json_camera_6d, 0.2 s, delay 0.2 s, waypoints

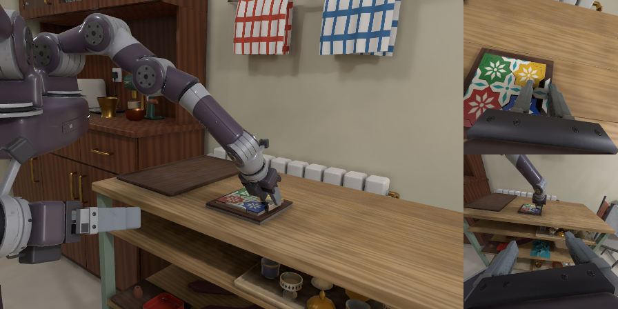R -181 94 504, 54 10 83, 84 -13 -53, 94. L 108 120 968, 37 61 70, 80 16 -57, 33. Base. Camera 1120, 4 -97 -22
{"right": {"position": [-0.181, 0.094, 0.504], "rotation": [-0.053, -0.986, 0.158, 0.838, -0.130, -0.530], "gripper": 0.094}, "left": {"position": [0.108, 0.120, 0.968], "rotation": [0.463, -0.776, 0.428, 0.803, 0.163, -0.573], "gripper": 0.033}, "base": [0.000, 0.000, 0.000]}

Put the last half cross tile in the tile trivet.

{"right": {"position": [-0.182, 0.094, 0.504], "rotation": [-0.054, -0.986, 0.159, 0.837, -0.132, -0.531], "gripper": 0.094}, "left": {"position": [0.100, 0.119, 0.974], "rotation": [0.463, -0.776, 0.428, 0.803, 0.164, -0.573], "gripper": 0.023}, "base": [0.000, 0.000, 0.000]}
